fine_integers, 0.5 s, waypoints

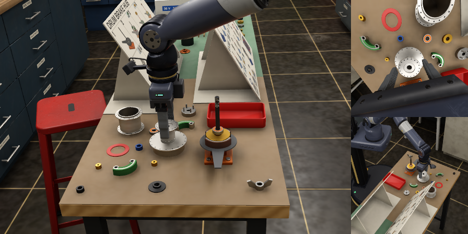R 542 -331 66, 0 -1 -100, -35 -94 1, 68. Camera 681 545 573, -16 -86 -48, -97 22 -7
54191,-33147,6619,30852,-5515,80,6839

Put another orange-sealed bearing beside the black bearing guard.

53968,-32998,8556,30881,-5509,95,3839
